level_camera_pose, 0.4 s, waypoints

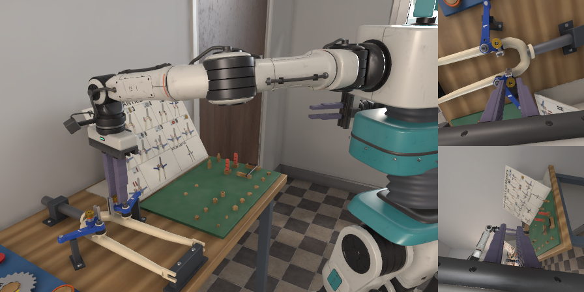R 338 315 1124, -97 0 -23, 0 100 0, 22. L -243 411 705, 0 100 0, -77 0 63, 24. Base. Camera 513, 0 37 93, 100 -1 0
R584579531403500477500600500022 L439603426500600500423500563024 B500500500

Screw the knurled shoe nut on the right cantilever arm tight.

L439603427500600500413500549024
